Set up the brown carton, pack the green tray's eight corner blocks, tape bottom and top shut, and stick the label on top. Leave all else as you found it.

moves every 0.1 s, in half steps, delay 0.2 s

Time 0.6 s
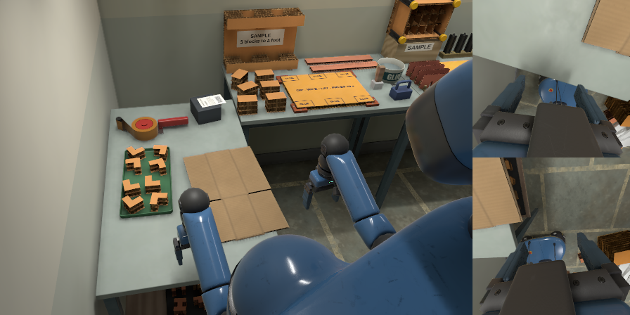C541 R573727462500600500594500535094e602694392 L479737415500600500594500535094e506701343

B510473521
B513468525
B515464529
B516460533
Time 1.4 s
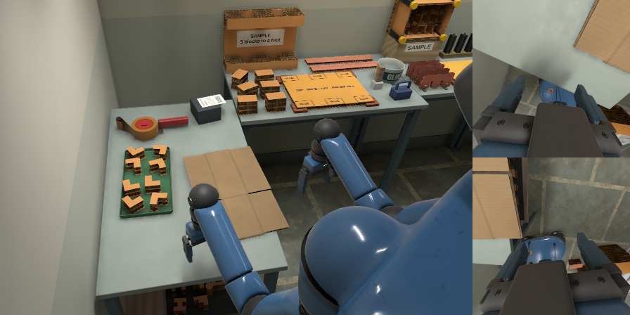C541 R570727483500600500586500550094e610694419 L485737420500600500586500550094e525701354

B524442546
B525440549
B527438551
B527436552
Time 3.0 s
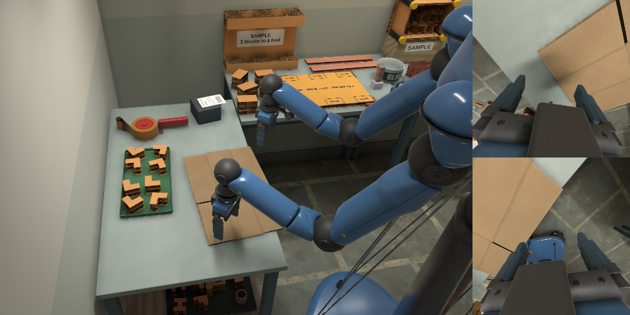C541 R530727546500600500540500592094e600694518 L499737445500600500540500592094e569701415

B520451539
B518455536
B516459533
B514464530
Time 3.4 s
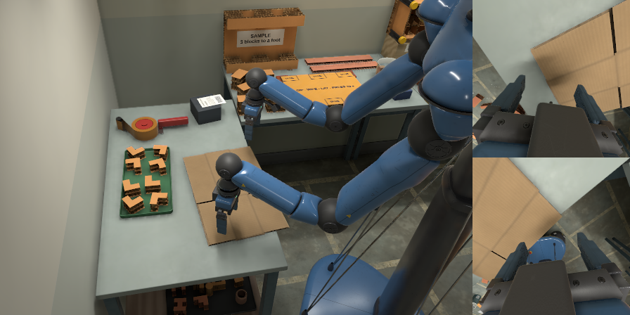C541 R518728555500600500528500596094e591694535 L500737451500600500528500596094e573701429

B513468526
B511473522
B508478518
B506483513
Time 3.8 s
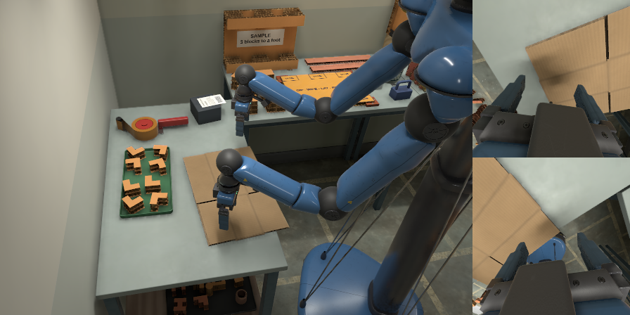C541 R509728560500600500520500598094e584694546 L499737454500600500520500598094e575701439

B504488509
B502494505
hold
hold
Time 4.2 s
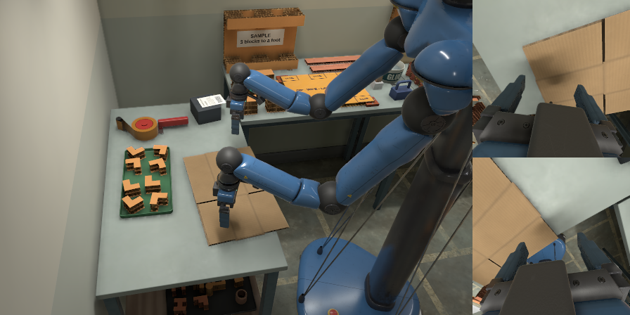C541 R506728562500600500517500598094e581694550 L500737456500600500517500598094e575701443

hold
hold
hold
R484508497496494503460 L512504490502486505460
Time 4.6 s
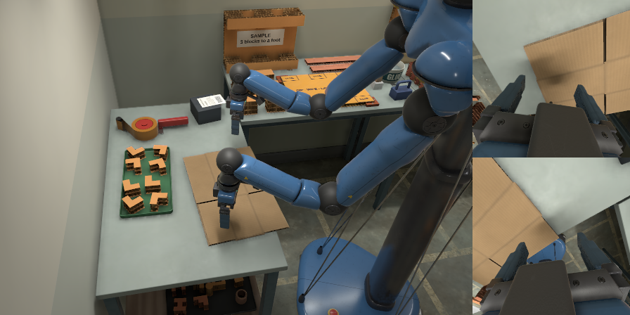C541 R506727561500600500517500598094e581694550 L500737455500600500517500598094e575701443

R463518489492488507460 L525508477505474509460
R446526483488482512460 L530510470505470512460
R434530481486478515500 L529510468505468512500
R427534480485476517500 L528512469504468511460
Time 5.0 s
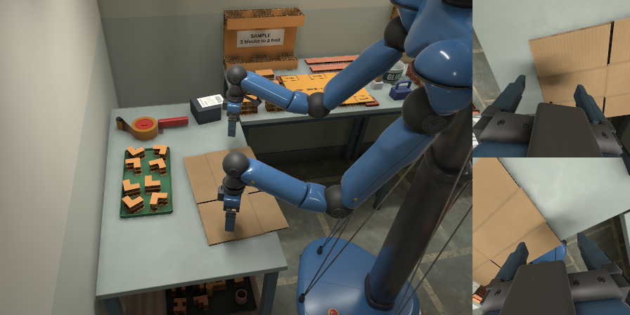C541 R499731559496600494509506599094e578692551 L504739451494600502502498600078e583705440

R427534480485476517460 L527512471504468511460
R427534480485476517460 L530512470505468512460
R433532483486478515460 L530510470505468512460
R459518489490486511460 L528510469504470511460
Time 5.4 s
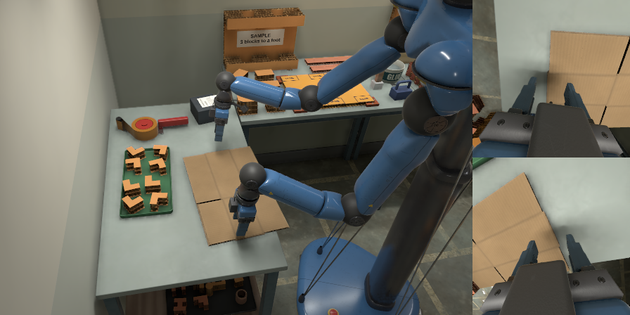C541 R483739554486597481489518598054e570684553 L510741444484599503477493597048e595708438

R487504496497496505460 L526510470504472511466
R500498500499500502464 L518506482503482508500
R502498501
hold
